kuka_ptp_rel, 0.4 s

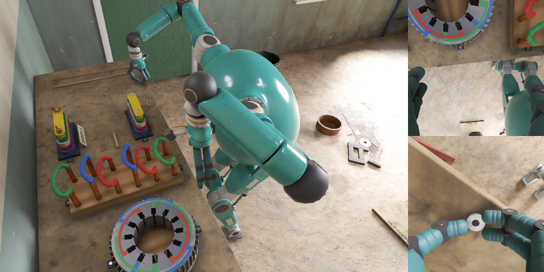R joints 127 115 -117 116 -84 68 65, 388 -461 7, 1 1 -100, -75 67 0, 15, tips 0 -18 130, 12 14 130, -12 14 131. L joints 127 121 -56 130 -47 113 -41, 269 357 271, 0 0 -100, 0 -100 0, 126, tips 0 75 145, 12 -74 147, -12 -74 147. Torso joints 372. Base. Camera 391 832 846, -20 -69 -70, -97 25 3

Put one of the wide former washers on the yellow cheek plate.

R: PTP_REL {A1 2.55, A2 0.02, A3 5.81, A4 3.85, A5 2.11, A6 6.88, A7 2.60}
R: GRIP(0.3)
